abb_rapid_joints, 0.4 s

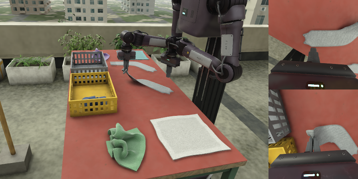R joints -4 0 -8 108 -1 -103 101, 422 -174 897, 0 0 -100, -100 5 0, 3. L joints -5 19 -68 121 10 -102 88, 187 -27 900, 0 -1 -100, 47 -88 0, 0. Torso joints 843. Base. Camera 723 1012 1391, -26 -85 -47, -96 27 5
T_ROB_R: MoveAbsJ [-4.2,0.2,-7.7,107.6,-0.8,-103.3,101.2], vmax, fine, tool0;
T_ROB_R: g_MoveTo 3.1;
T_ROB_L: MoveAbsJ [-5.4,18.6,-68.3,121.3,9.8,-101.8,88.2], vmax, fine, tool0;
T_ROB_L: g_MoveTo 0.0;
Set_torso [842.5];
Set_base [0.0,0.0,0.0];

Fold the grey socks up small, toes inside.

T_ROB_R: MoveAbsJ [-4.4,0.2,-7.7,107.1,-1.0,-102.7,101.3], vmax, fine, tool0;
T_ROB_R: g_MoveTo 0.0;
T_ROB_L: MoveAbsJ [-5.6,18.7,-68.2,120.8,9.7,-101.1,88.2], vmax, fine, tool0;
Set_torso [885.2];
Set_base [0.0,0.1,0.0];
